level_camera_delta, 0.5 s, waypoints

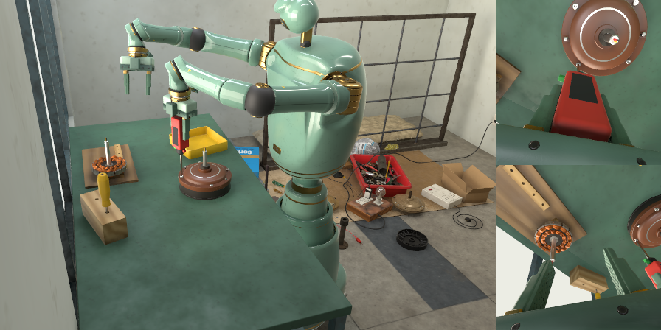R -375 565 1589, 0 94 -35, 100 -1 -3, 63. L -196 628 1376, -1 100 -1, 75 0 -66, 42. Base. Camera 842, 2 47 88, 100 -4 0

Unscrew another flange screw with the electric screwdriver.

R499500500 L500504500500500500490
